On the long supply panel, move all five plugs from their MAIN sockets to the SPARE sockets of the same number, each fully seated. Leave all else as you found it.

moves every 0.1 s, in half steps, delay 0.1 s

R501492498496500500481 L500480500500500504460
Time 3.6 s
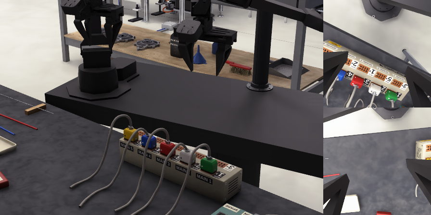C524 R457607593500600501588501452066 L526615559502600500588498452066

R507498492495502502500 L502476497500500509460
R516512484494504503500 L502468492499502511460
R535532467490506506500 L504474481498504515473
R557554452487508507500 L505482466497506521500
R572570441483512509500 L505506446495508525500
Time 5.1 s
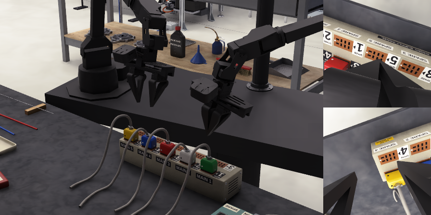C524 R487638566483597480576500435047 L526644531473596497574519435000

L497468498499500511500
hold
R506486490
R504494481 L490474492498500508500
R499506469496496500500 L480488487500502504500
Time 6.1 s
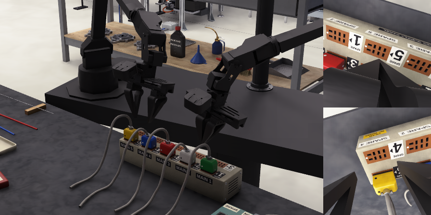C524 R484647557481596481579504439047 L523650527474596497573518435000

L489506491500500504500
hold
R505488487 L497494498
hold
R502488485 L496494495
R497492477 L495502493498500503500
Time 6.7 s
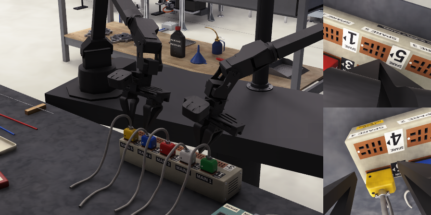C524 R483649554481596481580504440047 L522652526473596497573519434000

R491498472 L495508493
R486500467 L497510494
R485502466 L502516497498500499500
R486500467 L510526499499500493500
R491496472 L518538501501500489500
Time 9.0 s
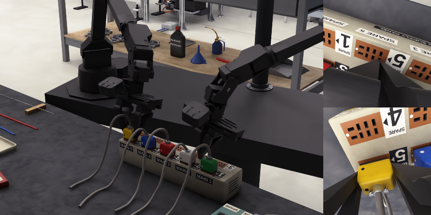C524 R478652549483596480580502440033 L522655525473596497573518434000

R512430479471500479500 L529560505
R509436475478500490500
R511438476495502509500
R513432477485502498500
R513442480471498479500
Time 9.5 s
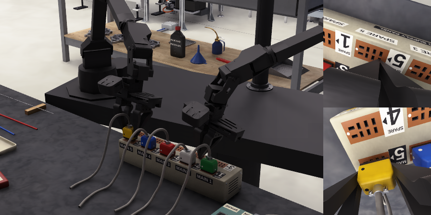C524 R479648548480596480579504439033 L522655525473596497573518434000

R506472490486498492500
R497472494507502516500
R495468504514504517500
R502470513504500500500
R503468511492500489500
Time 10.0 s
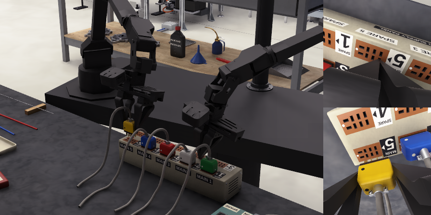C524 R479646548478596481579506439033 L522655525473596497573518434000

hold
R497462498
R497464496491500495500
hold
hold
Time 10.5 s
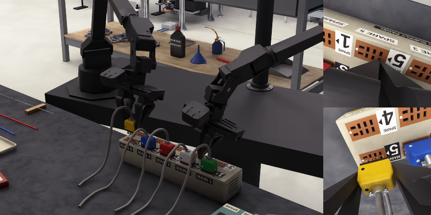C524 R480646549482596480579503439033 L522655525473596497573518434000

R513464510490500497500 L523546504503502486500
R526462524489498499500 L518536501501502489500
R538464535 L518532501
R540470539490494501500
R529492530493496501500
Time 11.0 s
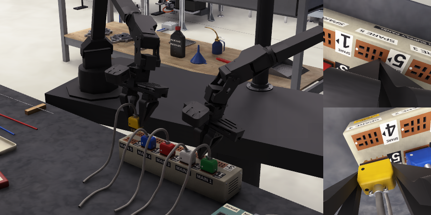C524 R484646554481596479580503440033 L522655525473596497573518434000

R514510517496498503500
R503508504
R499500497
hold
hold
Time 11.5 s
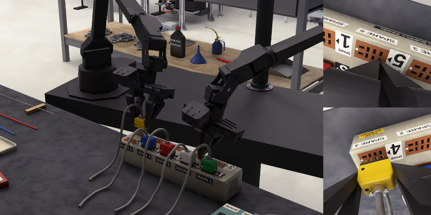C524 R485648556480596478580503440033 L522655525473596497573518434000

R499500502502500501500
R499504506504500500500
R499506506
R502504501
R501506498
R501508498500500500500
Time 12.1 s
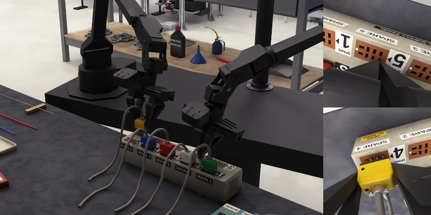C524 R485650557480596481580505440033 L522655525473596497573518434000

R501508498
hold
hold
hold
R503480499497500498500
R501460498492500498500
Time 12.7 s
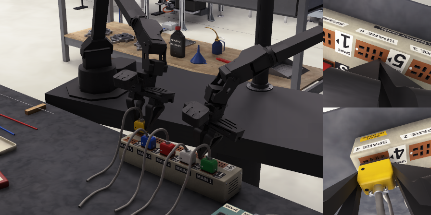C524 R485650557479596480580505440033 L522655525473596497573518434000

R500468496494500499500
R500482496496500500500
R500492496497500501500
R502498497
R501500498500500500500
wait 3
R502502501499500497500
R502508505501500494500
R499522511505500496500
R496528511506500497500
R501502503501500498500
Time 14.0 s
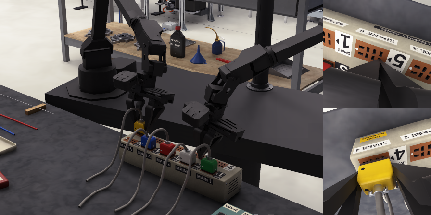C524 R485651557481596480580504440033 L522655525473596497573518434000

R507476492493500496500
R508470490
R508468490
hold
hold
R508468490491500495514
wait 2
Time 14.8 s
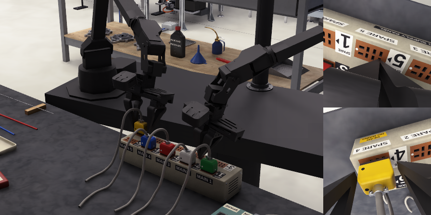C524 R485651557481596480580503440047 L522655525473596497573518434000

hold
R510462499 L508508502500502496500
R515452511493500496500 L492462502498502503500
R521436521492500493500 L478440511492500507500
R524422527491498491500 L462440522483500506500
R521410523488496480460 L445442538471498507540
R515400511485494469460 L434452553461498504540
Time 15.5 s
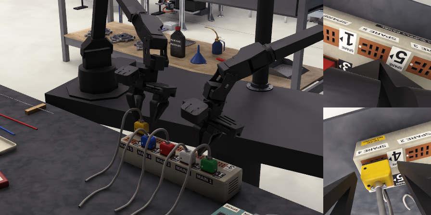C524 R488646560483596479580501440041 L520652526474596492574515435000

R506400501481494460474 L433466554458498502540
R495408493478494453500 L437468547460498503500
R481430489479496452500 L444474526469498503500
R466456488479494452500 L453482501
R452488483482496451500 L465490485
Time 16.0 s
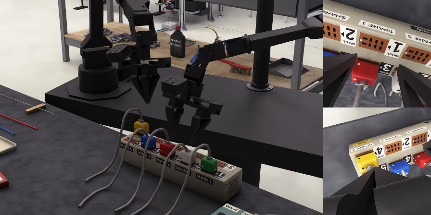C524 R488633560510595470581475447000 L509648536474592469576499434047

R446520477483496452500 L477488483
R452540471484498450500
R466548463483500449500
R482554462484500450500
R495558468487502454500
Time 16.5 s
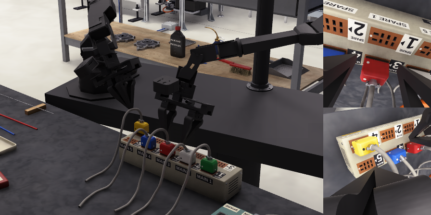C524 R479641556541583462572445457000 L506649535475591467576497435047

R501552478489504462500
R504544484
R505532491
R503518495
hold
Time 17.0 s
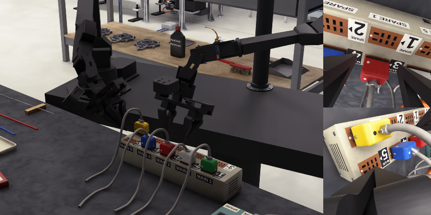C524 R479651552555572458560431460000 L506649535475591467576497435047

hold
R501496498498500499500
hold
hold
R503504502499498497500 L486486488
R508512507499496497500 L481490480497500505500
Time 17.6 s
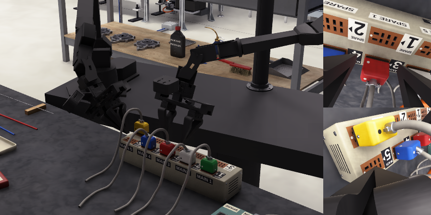C524 R479652552556572458559430460000 L506650535475591467576497435047

R508518507 L478496474
R506518506 L477498471498498503500
R502524508503498502500 L476496473
R498532515507498504500 L477494476
R497540521509498505500 L482490483500500504500
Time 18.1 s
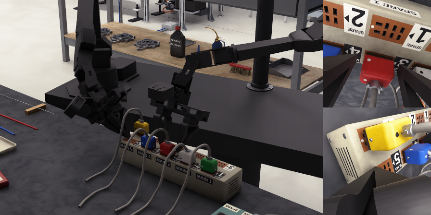C524 R480655553557571459559430460000 L503653531475591466576496435047

R496552528512496507500
R495554529 L492482493500500504460
L493480496500500504460
L493480496500500504462
hold
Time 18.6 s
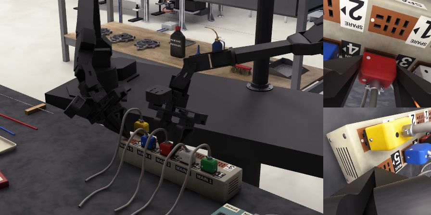C524 R480655553557571459559430460000 L502653530476591466576496435033

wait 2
L484456500492500502500
L478434502486500504500
L475412500498502524500
L474396497511502543500
L474404497501504531500
R497554530 L475412500487502511500
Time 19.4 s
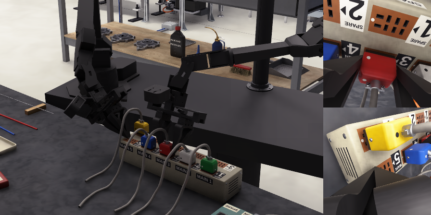C524 R480655553557571459559430460000 L502653530475591467576498435033

L473402499494500519500
L473394499505502537500
L473404499499502527500
L477412501486500508500
L477404501494500519500
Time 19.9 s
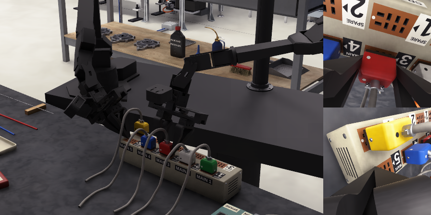C524 R480655553557571459559430460000 L502653529474591468576498435033

L476396498508500539500
L478414499499500527500
L478426502485498506500
R495556529 L487434507492502510500
L493454512515504527500
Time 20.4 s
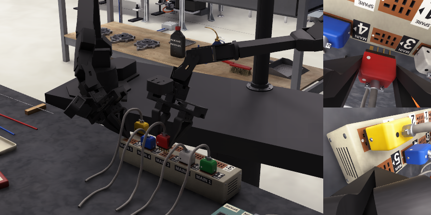C524 R480655553557571458559430460000 L500644528472589463577498436033

L501474507516502520500
L511474497504498497500
L514474496493498484500
hold
hold
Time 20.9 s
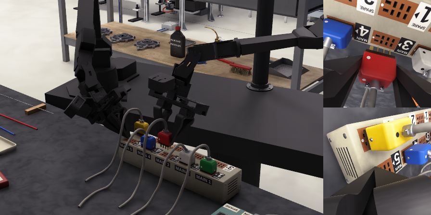C524 R480655553557571458559430460000 L502646529473591467576499435033

hold
hold
R496544523510496506500 L505464503498500508500
R496534519507498504500 L521452507498500512500
R497532517 L546448512497500514500
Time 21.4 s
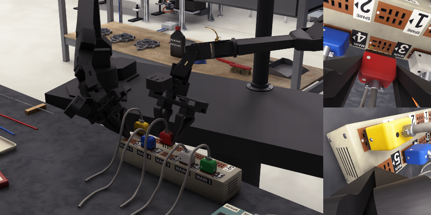C524 R480655553557571458559430460000 L503648531476591467576497435033

L563438514495502518500
L571446500494502515500
L569458483493502512500
L552466472
L536474468
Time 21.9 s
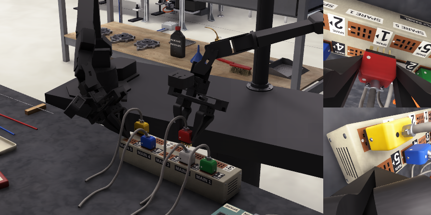C524 R480655553557571458559430460000 L516646531472589465576498435033

L521492475498498508500
L510508487498498503500
L500504496
hold
hold
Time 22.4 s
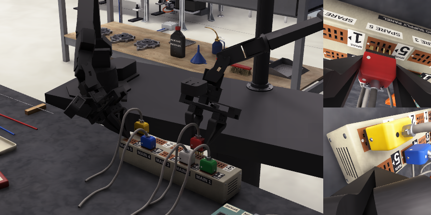C524 R480655553557571458559430460000 L520649528472589464576497436033

hold
L497496501499502502500
L497498501
L497500501500504500500
L495502502
L495506502500502500500
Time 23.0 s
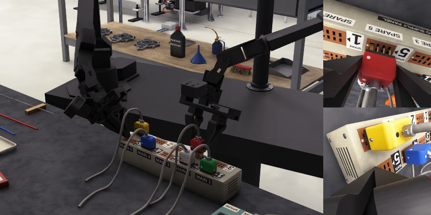C524 R480655553557571458559430460000 L520650528473589464576497435033

L496506500
L496504500
hold
hold
hold
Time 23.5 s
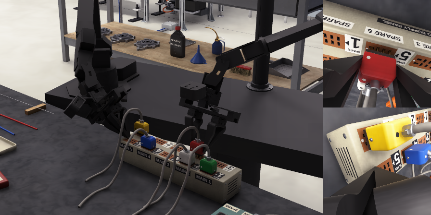C524 R480655553557571458559430460000 L520651528473589464576497435033

L503520502501500498500
L511536504503498495500
L516542504504498493500
L518538505
L505504503503500499500
L490472501501500507500
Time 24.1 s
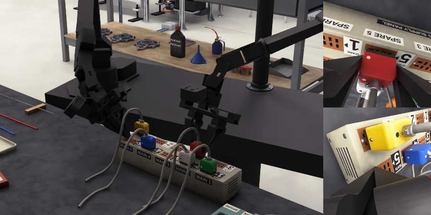C524 R480655553557571458559430460000 L520652528472589464576497435033

L488464500500500509500
L487462502
hold
hold
L488462500500500509514
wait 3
R499508511503498504500 L494456506
R504464497495498502500 L504442518
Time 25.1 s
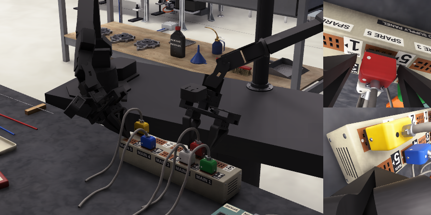C524 R480655553557571458559430460000 L520652528472589464576497435047

R508428498493500505500 L512416523
R515402506495502513500 L520384522502502508500
R526378519496502523500 L523362504507502504500
R535372540501500535500 L530350475513500498500
R542374548504500541500 L529382448515498494500
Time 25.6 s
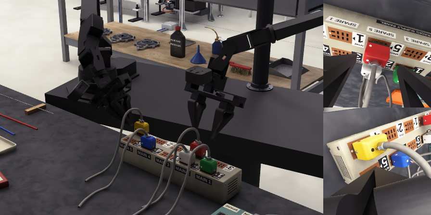C524 R483644557548578461563438453000 L524638531474591468574497433047

R546378541506500547500 L534454427517496491500
R554400514507502550500 L532528426517496489500
R567434478509502549500 L523574437517498489500
R572468449510504547500 L510592453515500490500
R567506430515504547500 L492572466509500496500
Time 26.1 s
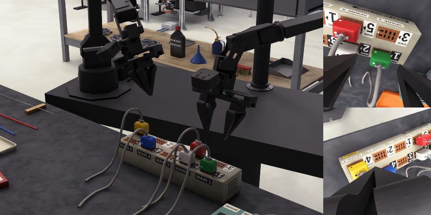C524 R495630560520593470576466445000 L530643517484596478575497434047

R544530426513504546500 L483538477503500502500
R514554430514504545500 L483510486
R488568439512506541500
R474566449511506534500
R473556462507504524500
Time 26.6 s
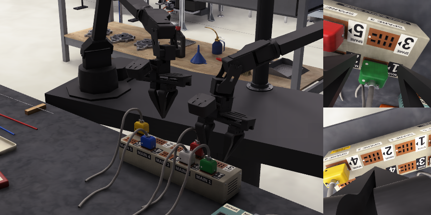C524 R498643548490598482580497440000 L529649515485597480575497433047

R479548477503502515500 L490484494
R484534487501502507500
R493516492
hold
R497498496
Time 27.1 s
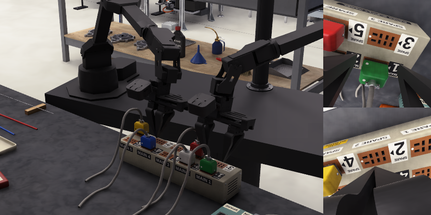C524 R495651546483597485579504439000 L529649515485597480575498433047

hold
R497498496 L487488490
R500504496 L484492484
R498508495 L479496479498500503500
R498510495 L477498476
R497514498500500500500 L477500476
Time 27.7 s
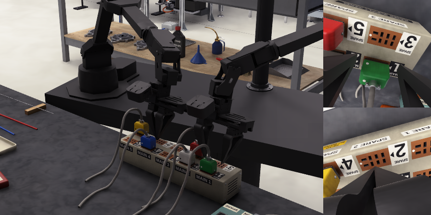C524 R495653546483597485579504439000 L528651514485597480575497433047

R494522503503502502500 L478502478
R492532510506502501500 L481498480500498504500
R491546516510502503500
R491554520512502502500
R491556520514502503500
